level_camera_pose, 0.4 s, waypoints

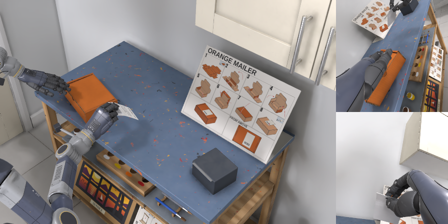R -199 1084 1194, 47 31 83, 44 -90 8, 0, tips 15 43 123, 23 53 125, 6 55 124, -10 43 56, -22 41 51. L -491 1156 1337, 17 99 0, -98 17 2, 30, tips 56 -104 74, 27 -143 97, 4 -154 102, -18 -145 97, -40 -123 85. Base. Camera 2039, 0 68 74, 100 0 0
R450771548547531583544410508000t500500500i500500500m500500500r500500500l500500500 L377789584517599500402517502030t500500500i500500500m500500500r500500500l500500500 B500500500

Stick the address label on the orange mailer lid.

R450771549548531582544410508000t501507498i499496498m500497499r500499500 L377789585i500499499 B483606513
